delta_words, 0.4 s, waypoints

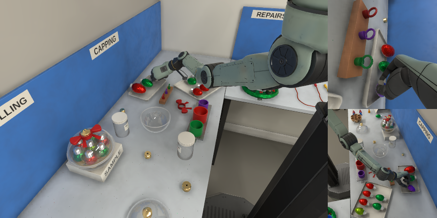R -55 678 1112, -28 73 62, -91 0 -41, 4, tips 20 40 148, 21 73 149, 8 52 86, -14 48 76. Base. Camera 713, -1 64 77, 100 1 0

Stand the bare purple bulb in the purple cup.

R right 3 up 35 near 4 tipnear 4 cw 3 tipleft 1 close 4t500508498i501492498m500500494r500501495 B500500500
